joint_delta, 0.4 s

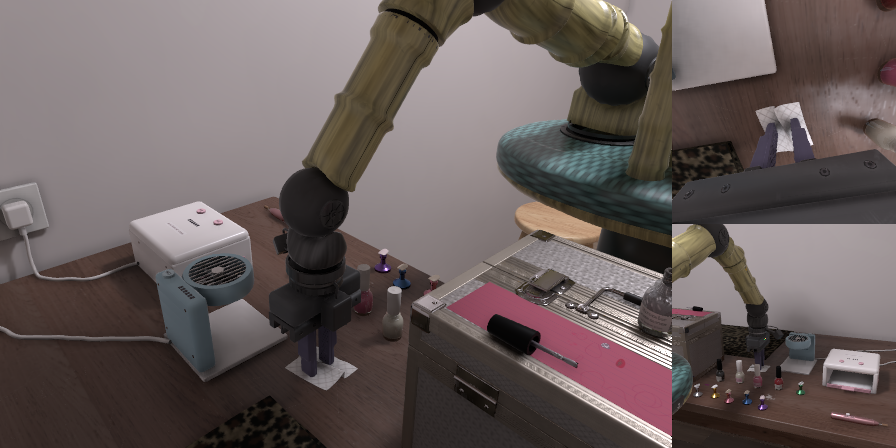R joints -84 63 0 81 0 36 80, 130 574 13, 1 0 -100, 7 -100 0, 20. Torso joints 651. Camera -271 888 461, 68 -59 -44, -66 -75 -1

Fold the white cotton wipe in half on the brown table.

R503492504503494505484528
